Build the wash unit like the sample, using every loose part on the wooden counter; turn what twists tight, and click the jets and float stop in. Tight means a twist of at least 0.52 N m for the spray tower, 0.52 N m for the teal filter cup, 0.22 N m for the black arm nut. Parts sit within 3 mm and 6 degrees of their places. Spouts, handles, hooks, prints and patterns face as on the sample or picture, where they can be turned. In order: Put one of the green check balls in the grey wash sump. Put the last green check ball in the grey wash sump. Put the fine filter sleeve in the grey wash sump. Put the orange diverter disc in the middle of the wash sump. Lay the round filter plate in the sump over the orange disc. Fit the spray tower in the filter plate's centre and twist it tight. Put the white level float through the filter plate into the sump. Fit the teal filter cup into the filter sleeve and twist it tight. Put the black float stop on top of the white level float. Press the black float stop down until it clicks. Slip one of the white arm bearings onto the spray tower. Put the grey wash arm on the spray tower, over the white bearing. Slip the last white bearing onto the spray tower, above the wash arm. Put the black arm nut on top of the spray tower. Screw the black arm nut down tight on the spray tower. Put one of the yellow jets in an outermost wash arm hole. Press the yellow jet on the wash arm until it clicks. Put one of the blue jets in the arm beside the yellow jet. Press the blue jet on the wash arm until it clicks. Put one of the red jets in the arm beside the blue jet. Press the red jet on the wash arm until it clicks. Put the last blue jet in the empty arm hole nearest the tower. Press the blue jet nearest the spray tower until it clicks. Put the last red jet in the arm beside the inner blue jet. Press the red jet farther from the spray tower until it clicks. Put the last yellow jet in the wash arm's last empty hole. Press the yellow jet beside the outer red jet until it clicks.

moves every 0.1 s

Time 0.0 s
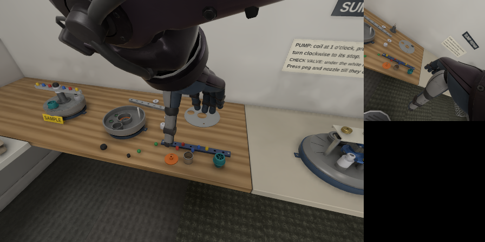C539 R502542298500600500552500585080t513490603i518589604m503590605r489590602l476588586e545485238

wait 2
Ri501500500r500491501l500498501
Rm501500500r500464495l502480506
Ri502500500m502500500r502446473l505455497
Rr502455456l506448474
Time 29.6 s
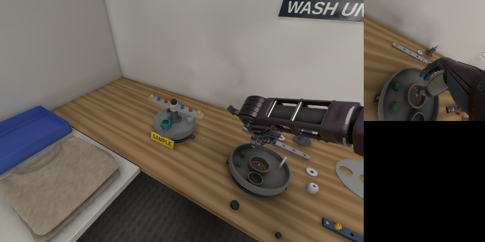C539 R567602341500600501588499548022t512522605i520556605m505557605r492534555l482532550e574536274

R540490466t501485500i500515500m500515500l500500501e536482469
R541499465e537490467
R541503463t500493500e535494466
R539504462499500500500
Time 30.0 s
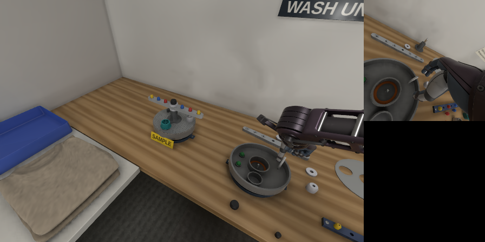C539 R583601327500600501588500548050t513508605i520571605m505571605r492534555l482532550e588530260

R537504461
R535505460
R534505459
R532504457
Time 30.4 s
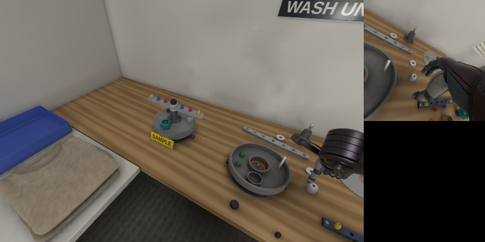C539 R596603312500600500588500548051t513508605i520571605m505571605r492534555l482532550e601530244

R530504455e521501453
R528504454e519504451
R527504453e520515445
R525504452e517520443
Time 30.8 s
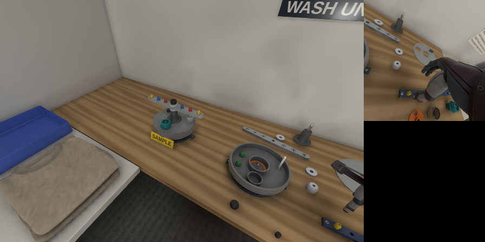C539 R610605291500600500588500548051t513508605i520571605m505571605r492534555l482532550e609533224

R524505451e513524439
R522506451e508528437
R522508451e503535435
R521513454e497536441
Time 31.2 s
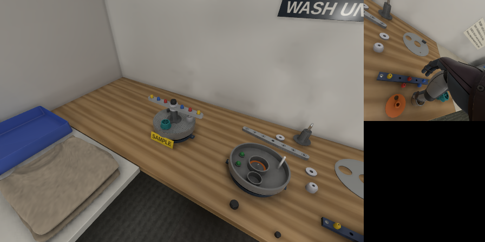C539 R619608272500600500588500548051t513508605i520571605m505571605r492534555l482532550e612545199

R519520459e493533450
R513525470e494527466
R507526485
R502520496
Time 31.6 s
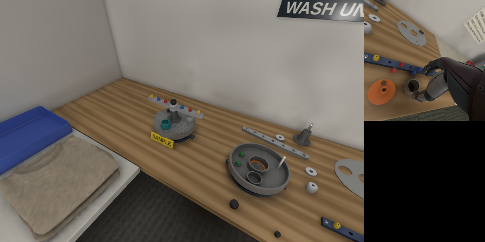C539 R624617262500600500588500548051t513508605i520571605m505571605r492534555l482532550e610555185

R499510501
hold
hold
hold
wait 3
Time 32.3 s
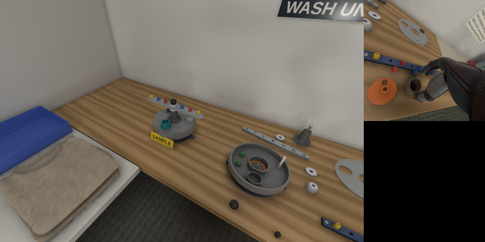C539 R624620261500600500588500548051t513508605i520571605m505571605r492534555l482532550e610556185

hold
R500508500
R500516501
R499519501
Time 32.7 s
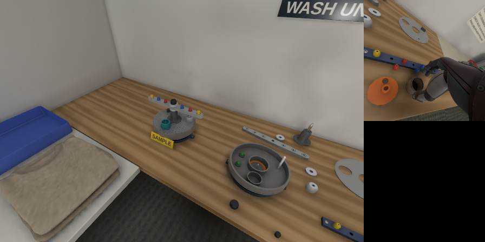C539 R624623261500600500588500548051t513508605i520571605m505571605r492534555l482532550e611556186

R499516501t500506500i500495500m500495500
R499509500e500505501
R499503500t500506500i500495500m500495500e499504499
Rt500504500i500495500m500495500e499502498
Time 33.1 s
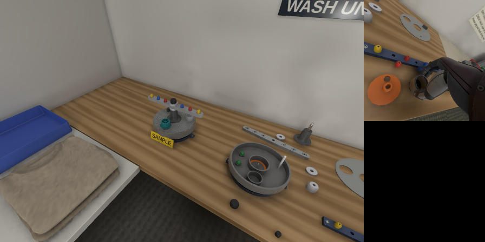C539 R624626262500600500588500548040t513513605i520566605m505566605r492534555l482532550e611557187

Rt500504500i500495500m500495500
Rt500504500i500495500m500495500
Rt500501500i500495500m500494500
Rt500503499i500499499m500499499
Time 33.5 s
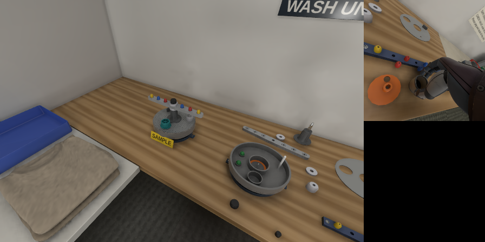C539 R624626262500600500588500548035t513514605i520562606m505562606r492534555l482532550e611557187

Rt500508499i499498500m500497499r500500499l500501499
Rt501514497i499497499m500497498r500500497l501500498
Ri499495499m500495498
Rt501513498i499493499m500493498l501500498
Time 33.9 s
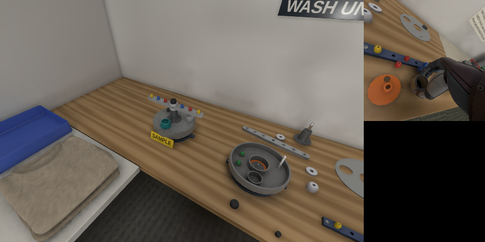C539 R624626262500600500588500548033t513517604i520562605m505563605r492534553l483533548e611557187

R498492502t501511498r500500498l500500498
R497479504500499500500r499500498l500500498
R491469513500498500500t501512498r499500498l500500498
R483468526500497500500
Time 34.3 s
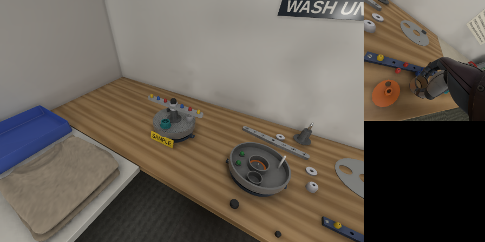C539 R622618265500600500587500549033t513516604i520561605m506562605r491534550l482533546e611556187

R476472538500497500500i500494499r500500498l500500498
R473480545500497500500
R470486547500497500500
R468491546500497500500r500501498l500501499e501485555
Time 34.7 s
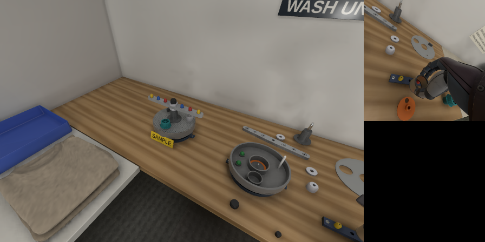C539 R611610283500600500585500553033t513516604i520561605m506562605r492534549l482533544e614550205

R465492545500497500500e495476558
R463492542e490473557
R461491539500498500500e485473553
R458491536500497500500e479473552
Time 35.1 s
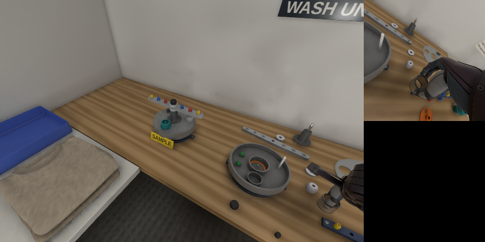C539 R596608299500600500583501556033t513516604i520561605m506562605r492535547l482534544e610541228

R455491534500497500500r500501499l500501499e474472550
R453491531501497500500e469474548
R451492527501497500500e468479543
R450493525500497500500e464480541
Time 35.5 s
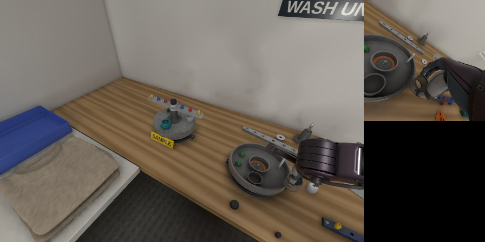C539 R580605310500600500581500559033t513516604i520561605m506562605r492536547l482535543e598530248

R451495524500497500500e464486538
R451499524500497500500e462491536
R461506518e470500529
R477515510e482507520
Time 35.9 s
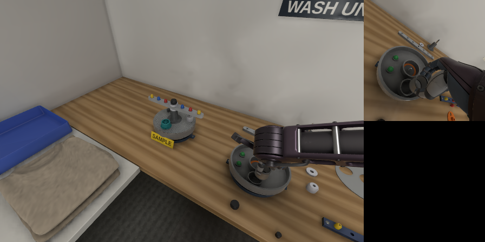C539 R561606320500600500579500561033t513516604i520561605m506562605r492536547l482535543e584527262

R491516504500499500500
R498510501
hold
hold
hold
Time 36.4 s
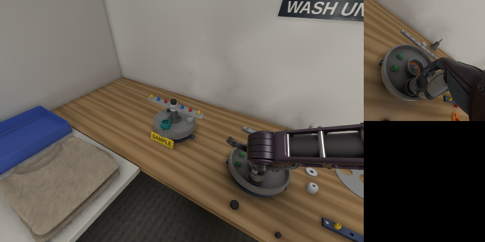C539 R560609321500600500578500562033t513516604i520561605m506562605r492536547l482535543e582529265

hold
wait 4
R498500499
R498502500
R498504501
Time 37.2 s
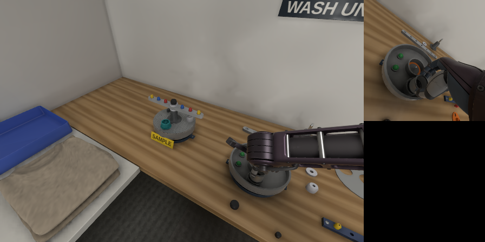C539 R560610321500600500578500562033t513516604i520561605m506562605r492536547l482535543e582529265

R498505501
R498506500
R499506499
R499505499
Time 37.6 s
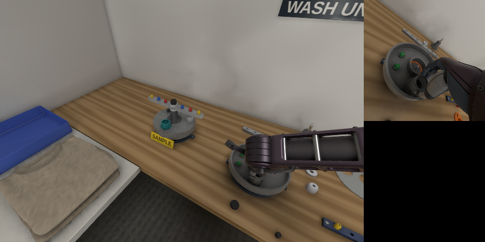C539 R559612321500600500578500562033t513516604i520561605m506562605r492536547l482535543e582531266

R499505499
R499506500
R499506500
R499506500
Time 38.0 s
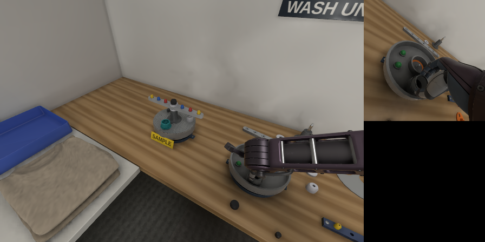C539 R559615321500600500578500562033t513516604i520561605m506562605r492536547l482535543e582533267

R499505500
R499505499
R499505499
R499506499
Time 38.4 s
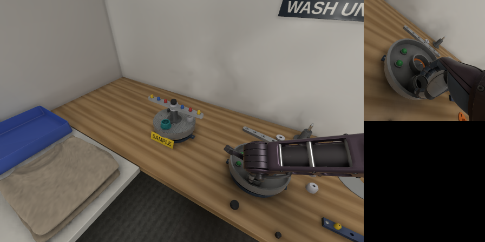C539 R559617321500600500578500562033t513516604i520561605m506562605r492536547l482535543e582534268

R499505500
R499499500i499494499m499495500
hold
hold
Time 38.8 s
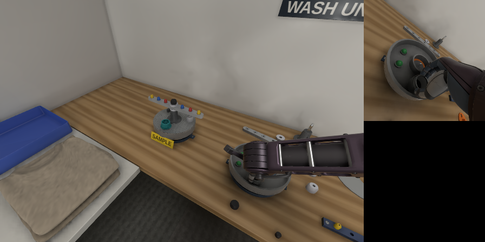C539 R560617321500600500578500562033t513516604i520561605m505562605r492536547l482535543e582535268

hold
hold
hold
Rt501508499i499496499m500496499
Rt500501500i500499500m500499500
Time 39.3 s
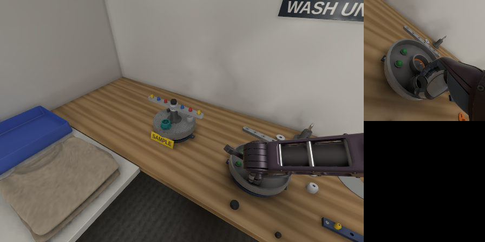C539 R560617321500600500578500562033t513516605i520561605m505562606r492536547l482535543e582535268

Rt500498500i500502500m500502500
Rt500496500i500504500m500504500
Rt500495500i500507500m500507500r500499501l500500501
Rm500507500r500498503l501498502
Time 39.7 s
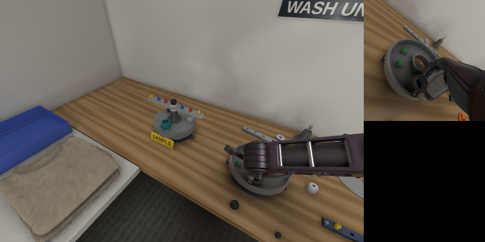C539 R560617321500600500578500562042t513511605i520566605m505566606r492535547l481535543e582535268

Rt500498500r500499505l501498504
Rm500501500r500499504l500499503
R500493499501499500500l500500502
R501481498r500501503l500500501
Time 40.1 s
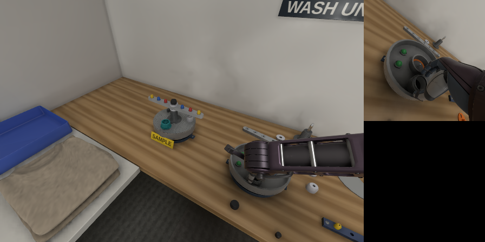C539 R560616321500600500578500562046t513510605i520568605m505569605r492534551l482533547e582534267

R507473491500498500500r500500504l500500501
R518474479500497500500l500500501
R528482468500496500500l500500501
R533493463500496500500l501500501
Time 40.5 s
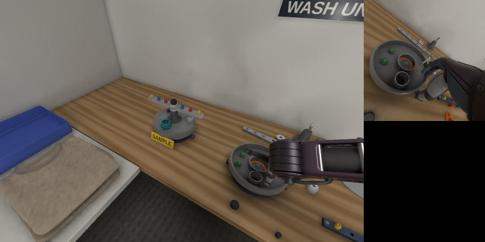C539 R568607312500600501575500566046t513510605i520569605m505569605r492534555l482533548e590527257

R534502462500497500500t500505500i500495500m501495500l501500502
R534507462499497500500e528501458
R534508462499497500500i500495500m500495500e530510453
R533509462500497500500t500504500i500495500m500494500l500500501e534523444
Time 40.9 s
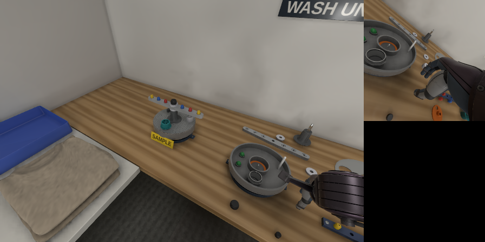C539 R582609296499600500572500569036t513514605i520564605m505564605r492534555l482533550e602528239

R534509462500497499500t500504500i500496500e532532439
R535510461500497499500t500501500i500499500m500499500e526536433
R534509462500497500500t500506499i500496499m500497499r500500499l500500499e517539431
R533510463500498500500t499500500i500499500m500499500r499500500l500499500e510540428
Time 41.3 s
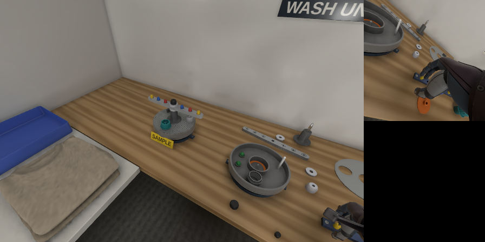C539 R595613283499600501569500572030t513517605i520561605m505560605r492534555l482533550e613542213

R533513464500498500500t500504499i500497499m500497499l500500499e501539433
R532516465500497499500t500499500i500501500m500501500r500500501l500500501e494533441
R524519474m500501500e494522458
R512521486499498500500t500499500e497513481
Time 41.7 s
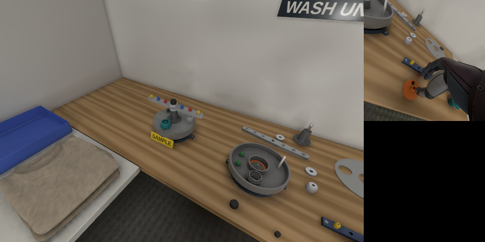C539 R607619270500600501567499574027t513519604i520559605m505559605r492534556l482533550e612555190

R504518496499499500500e500507496
R500509500e500503501
Re500501500
R499500500
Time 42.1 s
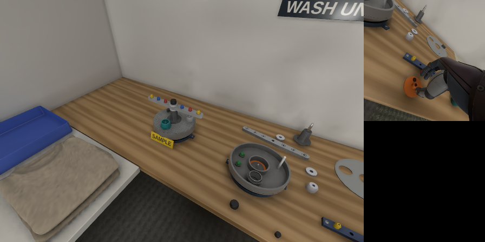C539 R608624268500600500566500575028t513519604i520560605m505560605r492534556l482533550e612557189

hold
hold
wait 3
R499507501
R499515501
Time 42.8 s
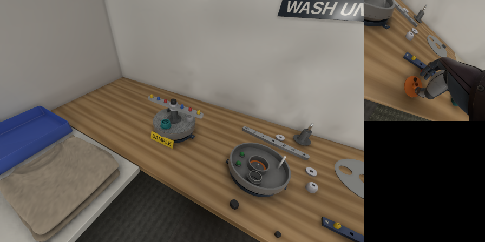C539 R608625268500600500566500575028t513519604i520560605m505560605r492534556l482533550e612557189

R499519500
R499516500t500504500i500496500m500495500
R499510500
Rm500495500
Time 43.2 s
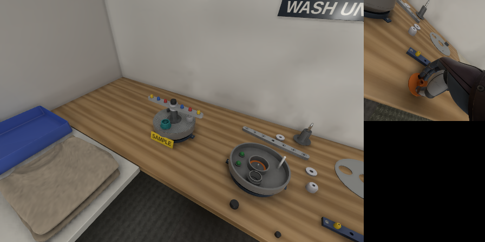C539 R608631268500600500566500575023t513521604i520557605m505556605r492534556l482533550e612558192

Rt500503500i500496500m500495500
Rt500503500i500496500m500495500
Ri500496500m500495500
Rt500503500i500496500m500495500
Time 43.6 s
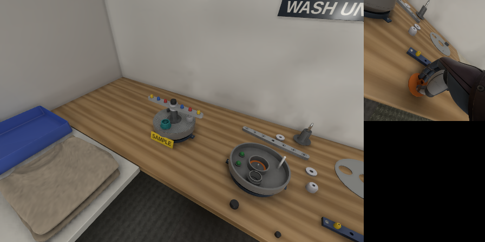C539 R608631268500600500566500575014t513525604i520553605m505551605r492534556l482533550e612559192

Rt500503500i500496500m500495500
Rt500503500i500496500m500495500
Rt500499500i500496500m500500499
Ri500496500m500501499
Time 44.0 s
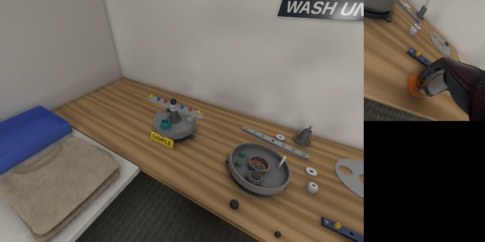C539 R608631268500600500566500575011t513525605i520548605m506548606r492534556l482533550e612559192

Ri500495500
Rt500501500i500497500
Rt500507498i499499499m500497499r500500499l500500499
Rt501511498i499498499m499496499r500500497l501500498
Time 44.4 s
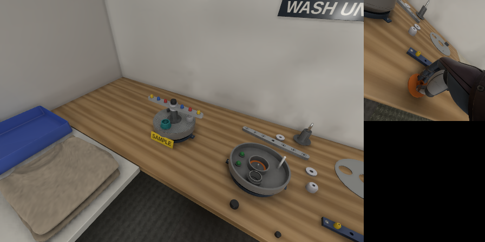C539 R608631268500600500566500575009t513525604i520546605m506548605r492534556l482533550e612558192

hold
Rt501509498i499496498m500496498l501500498
Rt501509497i498494497m500494497r500500498l500500498
Rt501511496i498493497r500500498
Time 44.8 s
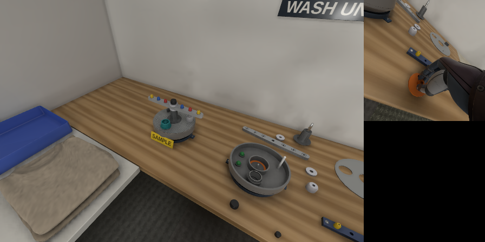C539 R608631268500600500566500575008t513527604i520546605m505547605r492534553l482533547e612559192

Rr500500498l500500498
Ri499494498r500500498
R499497501t501511497r500500498l501501498
R497486503
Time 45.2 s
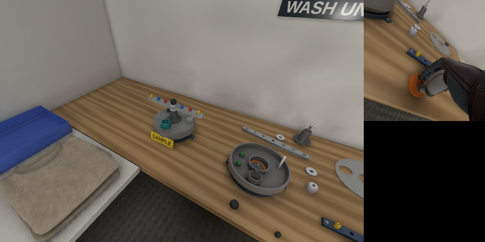C539 R608630268500600500566500575007t513527604i520546605m505547605r492533550l483533545e612558192

R495474507r500500498l500500498
R488468519
R480468532
R475475542
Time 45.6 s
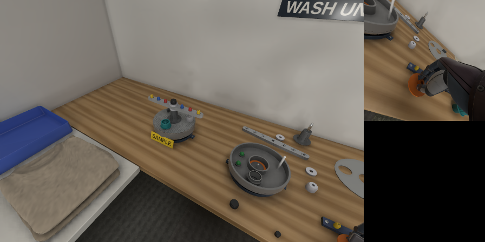C539 R603618278500600500566500575007t513527604i520546605m505547605r492533549l482533544e613555198

R473482546r500501499l500501499
R471488546
R470490547
R470491547r499501499l500501500e489486558
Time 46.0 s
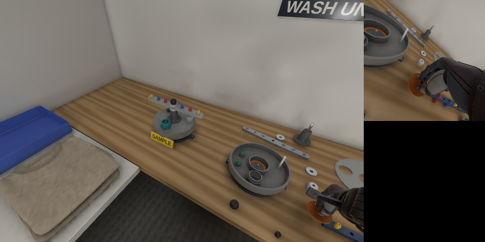C539 R591613296499600500566501575007t513527604i520546605m505547605r492534548l482534543e613551221

R471491547t501512496e482478558
R471491547t501511497e477477556
R471490547r500501499e474484552
R471491546t501513496i498493497m500493497e473492547
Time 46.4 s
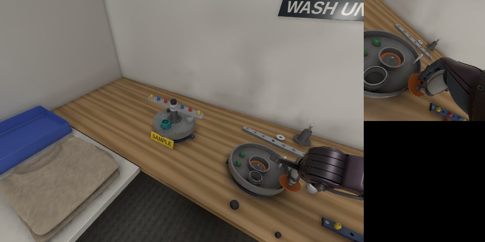C539 R580610315500600500566501575007t513527604i520546605m505547605r491535547l482535543e605543244

R470493546t501511497i498494498m500494498e468490546
R471496546t501512496r500501500e466493543
R473500543501500499500t501514495i498493497m499493496
R482510528t501516495i498491497m499492496
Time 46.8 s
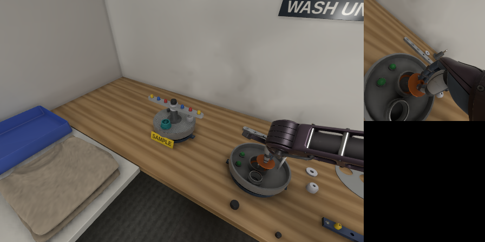C539 R570609333500600500566500575007t513527604i519547605m505547605r492536547l482535543e592541261

R491517512t501516494i498491496
R498513502
Rt501511496i499494497m500494497
Rt501510497
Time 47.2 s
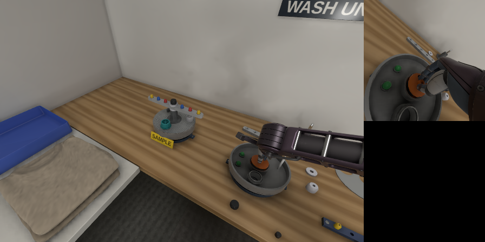C539 R568614335500600500566500575007t513527604i519547605m505547605r492536547l482535543e589544265

hold
Rt501511497i499494498
hold
hold
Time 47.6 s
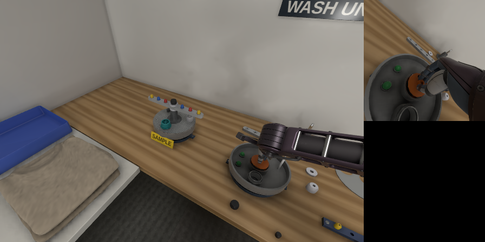C539 R569614335500600500566500575007t513527604i520546605m505547605r492536547l482535543e589544265

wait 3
R499500500
R498501500499500498500
R498502501497500496500
R498503501498500496500
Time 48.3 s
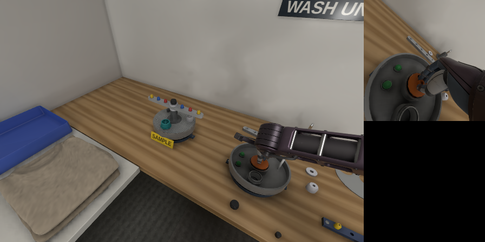C539 R568614335503600498566499575007t513527604i520546605m505547605r492536547l482535543e588544266

R499505500
R499506499
R499506499
R499505499
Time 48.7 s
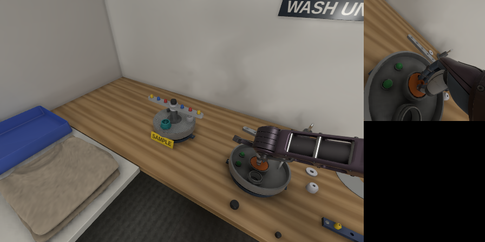C539 R569617335504600498566499575007t513527604i520546605m505547605r492536547l482535543e587546267

R499505500
R499505500
R499506500
R499506499
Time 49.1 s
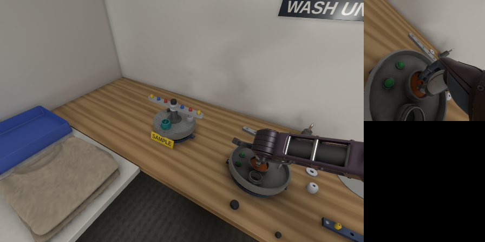C539 R569619335504600498566499575007t513527604i520546605m505547605r492536547l482535543e587547267

R499506499
R499506500
R499505500
R499505500
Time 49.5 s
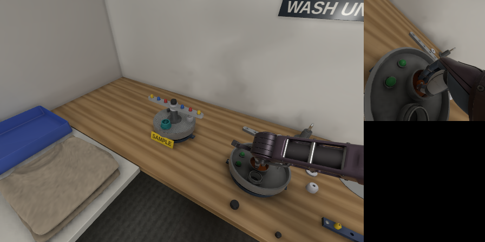C539 R569621335504600498566498575007t513526604i520546605m505547605r492536547l482535543e587549268

Rt501514496
R499499500t501515495i499494498m499493497
Rt501516494i499493497
R500500500
